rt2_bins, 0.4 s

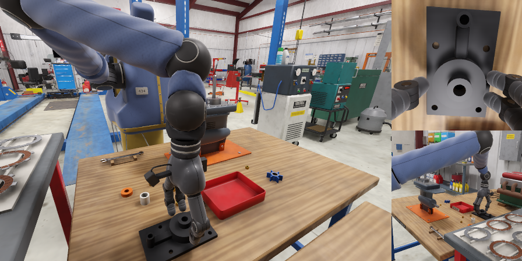R 915 -161 43, -1 -1 -100, -100 2 1, 73, tips 0 -48 176, 15 48 178, -15 48 178. Camera 1212 -310 384, -81 48 -33, 50 87 2

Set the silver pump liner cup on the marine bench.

0 118 137 194 128 128 128 133 128 128 128 128 128 128 128 128 128
